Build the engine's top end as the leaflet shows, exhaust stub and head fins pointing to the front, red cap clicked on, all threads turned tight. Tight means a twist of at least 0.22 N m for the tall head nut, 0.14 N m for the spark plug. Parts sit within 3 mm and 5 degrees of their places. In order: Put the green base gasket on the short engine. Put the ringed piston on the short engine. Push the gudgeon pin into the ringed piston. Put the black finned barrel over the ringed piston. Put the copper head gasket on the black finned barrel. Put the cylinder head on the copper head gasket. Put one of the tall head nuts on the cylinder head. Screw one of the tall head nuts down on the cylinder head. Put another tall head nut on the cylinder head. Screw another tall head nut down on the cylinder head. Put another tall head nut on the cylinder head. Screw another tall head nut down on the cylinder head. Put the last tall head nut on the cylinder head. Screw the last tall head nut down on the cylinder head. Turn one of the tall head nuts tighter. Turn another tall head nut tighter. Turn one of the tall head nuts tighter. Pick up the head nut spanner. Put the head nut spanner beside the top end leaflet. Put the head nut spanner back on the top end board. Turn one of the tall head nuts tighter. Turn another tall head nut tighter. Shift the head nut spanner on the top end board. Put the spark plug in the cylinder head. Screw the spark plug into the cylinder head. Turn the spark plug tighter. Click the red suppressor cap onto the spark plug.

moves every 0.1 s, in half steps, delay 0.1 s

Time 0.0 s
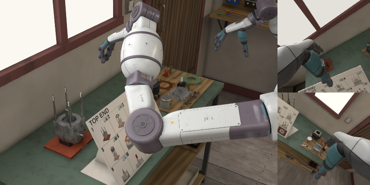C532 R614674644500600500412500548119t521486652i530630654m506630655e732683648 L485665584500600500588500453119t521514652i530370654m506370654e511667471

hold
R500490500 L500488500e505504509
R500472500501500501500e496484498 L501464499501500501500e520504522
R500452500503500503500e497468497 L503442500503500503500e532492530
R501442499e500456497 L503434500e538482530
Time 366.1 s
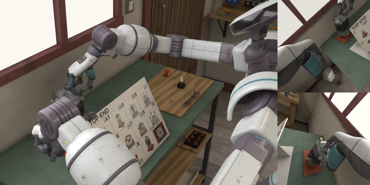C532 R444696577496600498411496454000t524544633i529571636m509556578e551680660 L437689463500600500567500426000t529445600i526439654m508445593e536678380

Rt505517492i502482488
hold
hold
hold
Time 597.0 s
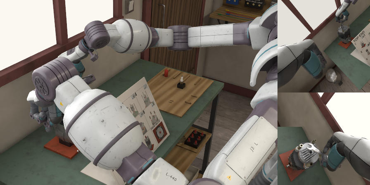C532 R433687584496598519400496502000t524545634i527569636m509555586e552660639 L437661463500600500567500426000t529445600i526439654m508445593e537657387

R501512496
R499504499
hold
hold
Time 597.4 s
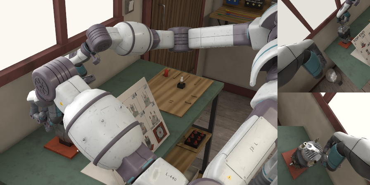C532 R435689582497598519400497502000t524545634i527569636m509555586e552662639 L437661463500600500567500426000t529445600i526439654m508445593e537657387

hold
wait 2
R501500496500504500500
R501500493500506500500
hold
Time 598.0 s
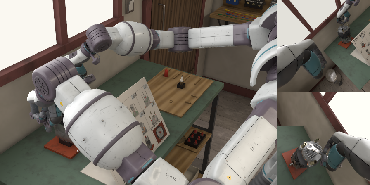C532 R435689582497598519400497502000t524545634i527569636m509555586e552662638 L437661463500600500567500426000t529445600i526439654m508445593e537657387

R501500499500502500500
hold
hold
hold
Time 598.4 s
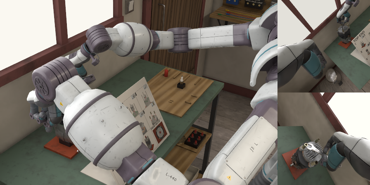C532 R435689582498598519400497505000t524545634i527569636m509555586e552662638 L437661463500600500567500426000t529445600i526439654m508445593e537657387

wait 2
R500500497
R501500496
R501500496
R501500496
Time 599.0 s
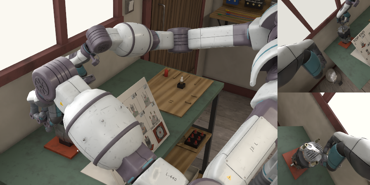C532 R435689581498598519400497505000t524545634i527569636m509555586e552662637 L437661463500600500567500426000t529445600i526439654m508445593e537657387

hold
R501502496
R501502496
R500502494
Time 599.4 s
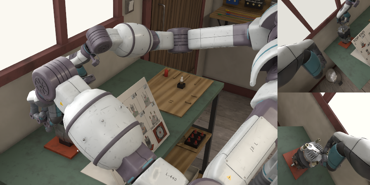C532 R435690580498598519400497505000t524545634i527569636m509555586e552662637 L437661463500600500567500426000t529445600i526439654m508445593e537657387

R500500494
R503500494
R503500494
hold
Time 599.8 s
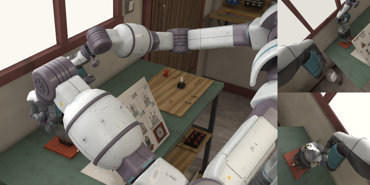C532 R435690579498598519400497505000t524545634i527569636m509555586e551663637 L437661463500600500567500426000t529445600i526439654m508445593e537657387

R501500496
Rt501506497i501494497m500500499e499492501
hold
R500498500t501507496i501493496m500500498e501504499
hold
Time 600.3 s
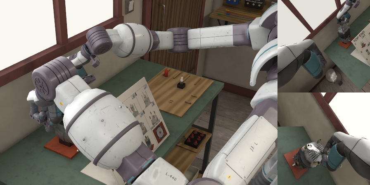C532 R435690579498598519400497505000t524545634i527570636m509555585e551662637 L437661463499600500567500426000t529445600i526439654m508445593e537657387

Rt501508496i501492496m500500498
hold
Rt502509495i502491495m500500497
hold
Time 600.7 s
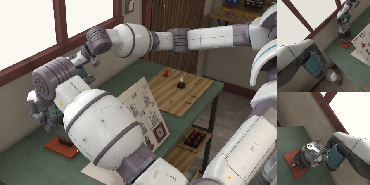C532 R435690579498598519400497505000t524545634i527570636m509555583e551663636 L437661463500600500567500426000t529445600i526439654m508445593e537657387

R501500499t502510495i502490495m500501497
hold
R501500496
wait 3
R505500497500506500500
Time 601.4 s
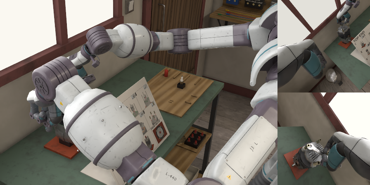C532 R435690579498598519400497505000t524545634i527570636m509556580e551663636 L437661463500600500567500426000t529445600i526439654m508445593e537657387

R510500495500512500500
R507500495500510500500
hold
hold
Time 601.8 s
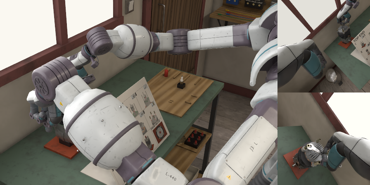C532 R436690579499598519401497511000t524545634i527570636m509556579e551663636 L437661463500600500567500426000t529445600i526439654m508445593e537657387

R507500495500506500500
R511500497500512500500
hold
hold
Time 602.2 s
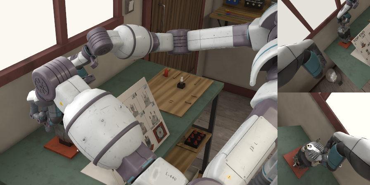C532 R437690579499598519401497515000t524545634i527570636m509556579e551664635 L437661463500600500567500426000t529445600i526439654m508445593e537657387

hold
R501500499501496499500
R497500500500492500500
hold
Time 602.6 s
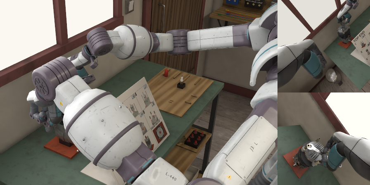C532 R437690579500598519401497514000t524545634i527570636m509556579e551664635 L437661463500600500567500426000t529445600i526439654m508445593e537657387

R500500500500498500500
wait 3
R500498503
R500498506
R499498507
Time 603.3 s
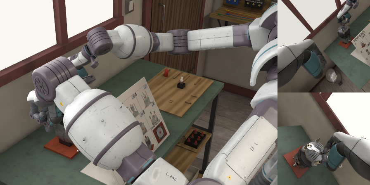C532 R437690579499598519401497512000t524545634i527570636m509556579e551664635 L437661463500600500567500426000t529445600i526439654m508445593e537657387

R500496508
R499496510
R498496511
R499498510
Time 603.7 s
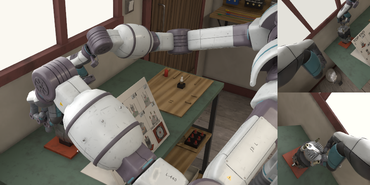C532 R437689581499598519401497512000t525545634i527569636m509556579e551663636 L437661463499600500567500426000t529445600i526439654m508445593e537657387

hold
hold
hold
R500498500
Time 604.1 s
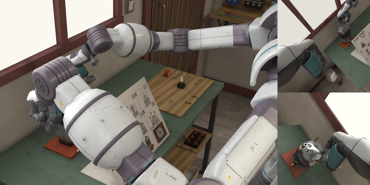C532 R436689582499598519401497512000t525545634i527569636m509556579e552663637 L437661463500600500567500426000t529445600i526439654m508445593e537657387

hold
hold
hold
R502484515494498500500
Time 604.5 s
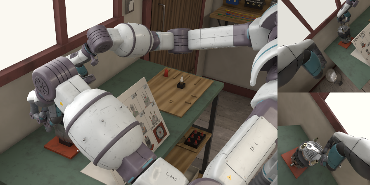C532 R436689582499598519401497512000t525545634i527569636m509556579e552663637 L437661463500600500567500426000t529445600i526439654m508445593e537657387

R506470532489494498500
R516466552486488495500e528488547
R526478561486482495500e540492557
R538490572486476495500
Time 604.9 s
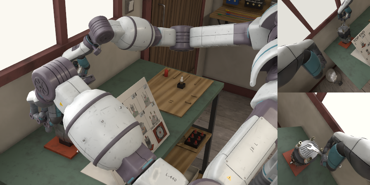C532 R439684589500599512400500506000t525545634i527569636m509556579e555662642 L437661462500600500567500426000t529445600i526439654m508445593e537657387

R545498578486470495500
R550504582487466494500
R548506584488466495500
R548506584488466495500
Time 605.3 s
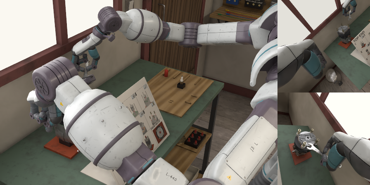C532 R448684604502600504401503484000t525545634i527569636m509556579e567663656 L437661463499600500567500426000t529445600i526439654m508445593e537657387

R551508581487464494500
R555510576488464492500
R559516572491464495500e556498539
R566520564493464496500
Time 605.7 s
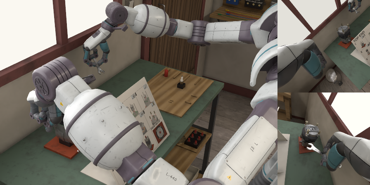C532 R459685620505600497409504460000t525545634i527569636m509556579e580664666 L437661463499600500567500426000t529445600i526439654m508445593e537657387

R571528556496464496500
R575532548497464497500
R576534544500464497500
R577534543500464497500
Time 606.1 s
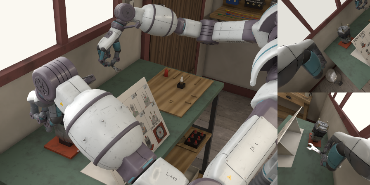C532 R474691632507600497422503437000t525545634i527569636m509556579e592665673 L437661463499600500567500426000t529445600i526439654m508445593e537657387

R577534543500464497500
R577536543499464499500
R577536543500464497500t500507497i501494497m500500499
R577536543500464497500
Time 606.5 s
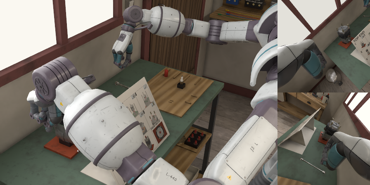C532 R490698640507600499441504420000t525549632i528565634m509556579e604667678 L437661463499600500567500426000t529445600i526439654m508445593e537657387

R577534543500462497500
R577536543500462497500i501494497
R577538543500464497500t501507497e545492516
R579536541500464497500
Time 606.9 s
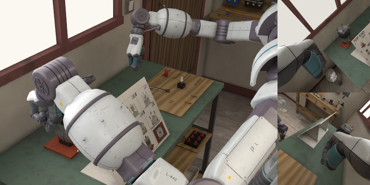C532 R506705649507600502464504407000t525549632i528565634m509556579e615667682 L437661463500600500567500426000t529445600i526439654m508445593e537657387

R580536537500462497500t500504499i500497499m500501497
R577534531500460497500t500499500i500500501m500501498
R572534524500460497500m500499502
R569532519500460497500m500498506
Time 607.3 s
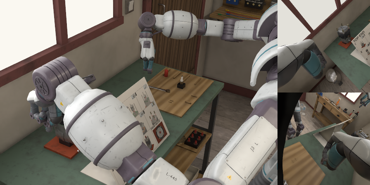C532 R522712657506600504490504401000t524549633i528565635m509557577e625666684 L437661463499600500567500426000t529445600i526439654m508445593e537657387

R567532515501460496500t500501499m500498506
R564530512500460497500m500499505
R564530512501460499500
R567530512501460499500
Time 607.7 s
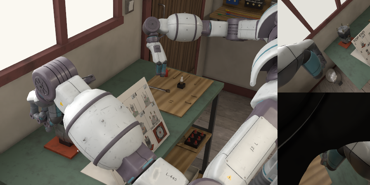C532 R535718660506600506519504402000t524548633i528565635m509554584e631665686 L437661463500600500567500426000t529445600i526439654m508445593e537657387

R566528511500460497500i500499499
R564530512500460497500m500500501e526486507
R564530512501460499500
R564528512501460499500t500502500
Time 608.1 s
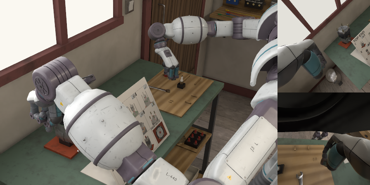C532 R549725663504600508546505411000t524548633i528565635m509554585e638663687 L437661463500600500567500426000t529445600i526439654m508445593e537657387

R566528511500460497500
R566528511500460497500
R564530512501460499500
R563532511501460499500
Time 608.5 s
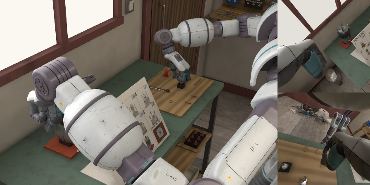C532 R562731665502600509570505429000t524549633i528566635m509554585e645660689 L437661463500600500567500426000t529445600i526439654m508445593e537657387

R560532511501462499500
R553538510500468497500
R540544509499476499500
R527552506500482500500
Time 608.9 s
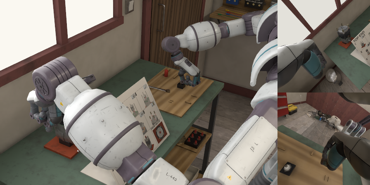C532 R574738668500600509586505449000t524549633i528566635m509554585e652657689 L437661463499600500567500426000t529445600i526439654m508445593e537657387

R519552506500486500500
R514550502500490500500
R513544504501492499500
R509526502
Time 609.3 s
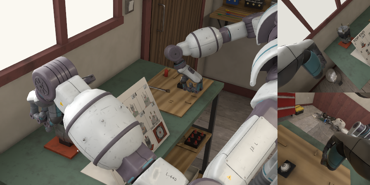C532 R578749669499600509590505457000t524549633i528566635m509554585e653659689 L437661463500600500567500426000t529445600i526439654m508445593e537657387

R503510500501498501500
hold
hold
R485480502500510500500
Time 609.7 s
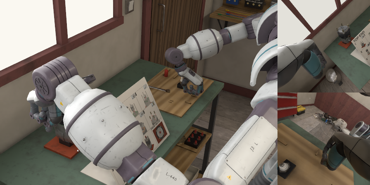C532 R578751669499600510591505459000t524549633i528566635m509554585e654661688 L437661463499600500567500426000t529445600i526439654m508445593e537657387

R466464505499520499500t500498500i500503500m500500502
R455460508499528499500t500491502i499510501m500500503
R454470510496534499500t500487501i498515500
R457480512493536499500t500488501i498513500m499500506
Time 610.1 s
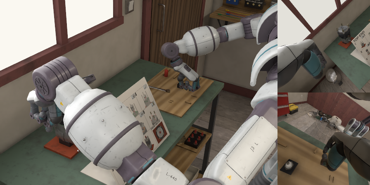C532 R572745670501600509583504445000t524544634i527571635m509554587e651661688 L437661463500600500567500426000t529445600i526439654m508445593e537657387

R460490512491536498500
R461496511490536499500t500497499e480508498
R462496512490536499500
R464496510493536499500
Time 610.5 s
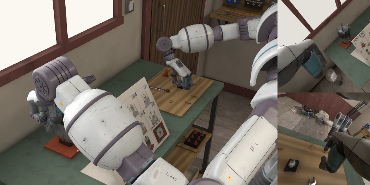C532 R563742672504600502566499425013t524535634i526582635m508554593e646663687 L437661463500600500567500426000t529445600i526439654m508445593e537657387

R464496510493534499500
R462496512492534500500
R464496513492536500500
R464500516493536499500
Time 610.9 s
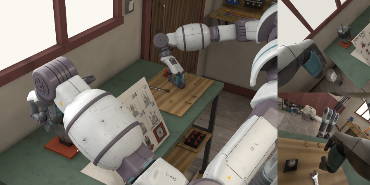C532 R557742674505600496547494412013t524535633i526582635m508554593e643666687 L437661463499600500567500426000t529445600i526439654m508445593e537657387

R466504520494536500500
R467510524496538502500
R467510527499538501500
R469512529501536501500
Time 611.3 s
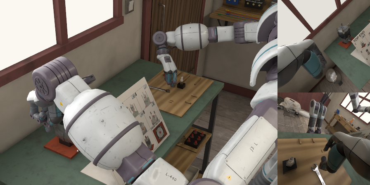C532 R548742678503599489519489402013t524535633i526582635m508554593e641668686 L437661463500600500567500426000t529445600i526439654m508445593e537657387

R469514529501536501500e500500500
R469516531501536501500
R469514531501538501500
R470514530501538501500
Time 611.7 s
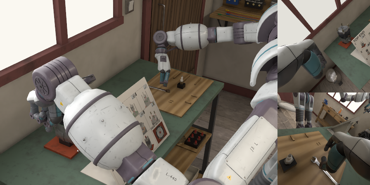C532 R541745684500599489492489401013t524535633i526582635m508554593e640669685 L437661463499600500567500426000t529445600i526439654m508445593e537657387

R470514530501536501500
R470514530501536501500
R472512528501534501500
R477510522501528501500
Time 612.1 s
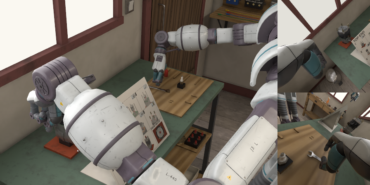C532 R535748690498599490469489405013t524535633i526582635m508554593e640671685 L437661463500600500567500426000t529445600i526439654m508445593e537657387

R484508515500520503500
R490504508
R497502503501504501500
hold
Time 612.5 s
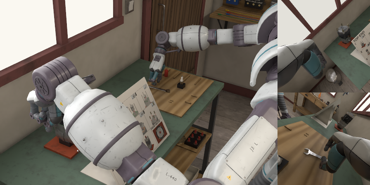C532 R531749693496599490455489411013t524535633i526582635m508554593e640672684 L437661463500600500567500426000t529445600i526439654m508445593e537657387

hold
hold
R500514500503498500500
R501528499
R501532499503498500500e497504497
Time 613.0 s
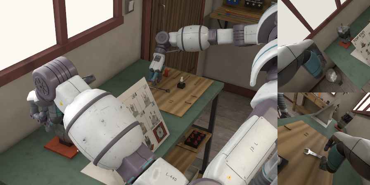C532 R532750694496600491455490411013t524535633i526582635m508554593e641672684 L437661463499600500567500426000t529445600i526439654m508445593e537657387

R500524500
R500516500
R501516499
hold
